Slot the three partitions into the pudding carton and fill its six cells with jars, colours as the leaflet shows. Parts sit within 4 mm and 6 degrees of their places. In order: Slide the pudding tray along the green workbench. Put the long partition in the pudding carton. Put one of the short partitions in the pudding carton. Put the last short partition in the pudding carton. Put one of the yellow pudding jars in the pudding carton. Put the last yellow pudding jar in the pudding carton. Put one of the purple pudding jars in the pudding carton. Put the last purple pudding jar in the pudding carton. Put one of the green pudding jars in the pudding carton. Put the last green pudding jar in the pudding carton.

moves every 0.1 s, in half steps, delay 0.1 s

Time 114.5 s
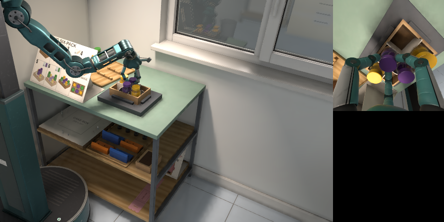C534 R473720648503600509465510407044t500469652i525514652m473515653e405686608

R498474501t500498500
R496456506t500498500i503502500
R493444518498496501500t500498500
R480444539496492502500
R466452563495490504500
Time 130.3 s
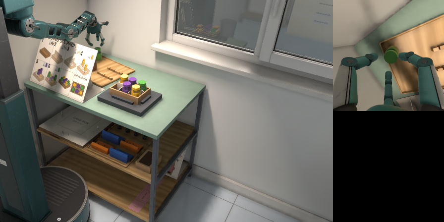C534 R401717761506597523499523403056t500463652i531518653m469518653e377666668

hold
hold
R502508499500498500500
R502516499499494498500
R500518500501490497500
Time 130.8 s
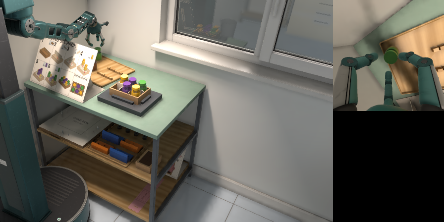C534 R401718761507597523501523403056t500463652i531518653m469518653e377666668

R500518500503486497500
R502520499500484496500
R502520499500486496500
R500526500501490497500
R500532500t500502501i497498500m503498500
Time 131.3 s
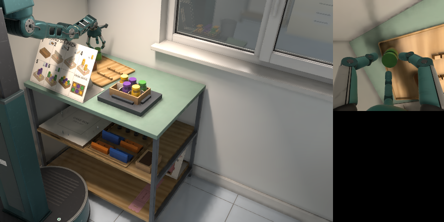C534 R401724761507597525514523404056t500463652i531518653m469518653e379666668

R500524500t500504501i495497500m505497500
R500516500t500505500
Rt500506500i495497500m505497500
Rt500506500i495497500m505497500
Rt500506500i495497500m505497500
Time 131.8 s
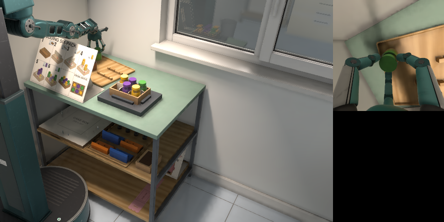C534 R401728761507597525515524404043t500470653i525515653m474515653e379663669

Rt500502499i499499499m502499499
Rt500508496i490494495m511494495
Rt500516493i481489490m520489490
Rt500521491i475485486m526485486
Rm525486487
hold
